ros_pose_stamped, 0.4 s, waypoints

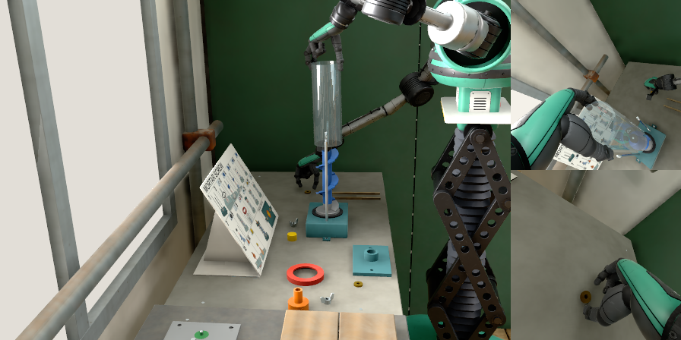R 524 -260 31, 0 0 -100, 97 -25 0, 26, tips 15 18 124, 15 75 125, 6 43 74, -10 40 66, -21 39 59. L 407 35 525, -1 0 -100, -91 42 0, 81, tips 15 2 125, 24 -93 125, 6 -94 125, -10 -43 56, -22 -42 51. Base. Camera 165 1783 795, 25 -91 -32, -97 -25 -5
right_pose: {position: {x: 0.5238, y: -0.2604, z: 0.0309}, orientation: {x: 0.791, y: 0.611, z: 0.001, w: 0.002}}
right_gripper: {position: 0.0260}
right_thumb: {thumb_x: 0.0150, thumb_y: 0.0183, thumb_z: 0.1245}
right_index: {index_x: 0.0149, index_y: 0.0752, index_z: 0.1249}
right_middle: {middle_x: 0.0063, middle_y: 0.0434, middle_z: 0.0740}
right_ring: {ring_x: -0.0096, ring_y: 0.0401, ring_z: 0.0658}
right_little: {little_x: -0.0211, little_y: 0.0395, little_z: 0.0595}
left_pose: {position: {x: 0.4074, y: 0.0350, z: 0.5250}, orientation: {x: 0.540, y: -0.842, z: 0.000, w: 0.004}}
left_gripper: {position: 0.0808}
left_thumb: {thumb_x: 0.0147, thumb_y: 0.0022, thumb_z: 0.1251}
left_index: {index_x: 0.0238, index_y: -0.0934, index_z: 0.1255}
left_middle: {middle_x: 0.0060, middle_y: -0.0939, middle_z: 0.1255}
left_ring: {ring_x: -0.0098, ring_y: -0.0428, ring_z: 0.0555}
left_little: {little_x: -0.0217, little_y: -0.0418, little_z: 0.0508}
base: {forward: 0.0000, left: 0.0000, turn_left: 0.000}

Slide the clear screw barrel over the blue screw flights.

right_pose: {position: {x: 0.5237, y: -0.2606, z: 0.0310}, orientation: {x: 0.791, y: 0.611, z: 0.001, w: 0.002}}
right_thumb: {thumb_x: 0.0153, thumb_y: 0.0185, thumb_z: 0.1244}
right_index: {index_x: 0.0149, index_y: 0.0754, index_z: 0.1248}
right_middle: {middle_x: 0.0063, middle_y: 0.0437, middle_z: 0.0738}
right_ring: {ring_x: -0.0096, ring_y: 0.0402, ring_z: 0.0654}
right_little: {little_x: -0.0216, little_y: 0.0395, little_z: 0.0596}
left_pose: {position: {x: 0.4072, y: 0.0344, z: 0.5067}, orientation: {x: 0.540, y: -0.842, z: 0.000, w: 0.003}}
left_gripper: {position: 0.0655}
left_thumb: {thumb_x: 0.0154, thumb_y: -0.0302, thumb_z: 0.1253}
left_index: {index_x: 0.0228, index_y: -0.0740, index_z: 0.1257}
left_middle: {middle_x: 0.0060, middle_y: -0.0746, middle_z: 0.1234}
left_ring: {ring_x: -0.0100, ring_y: -0.0427, ring_z: 0.0556}
left_little: {little_x: -0.0213, little_y: -0.0418, little_z: 0.0508}
base: {forward: 0.0001, left: 0.0000, turn_left: 0.000}
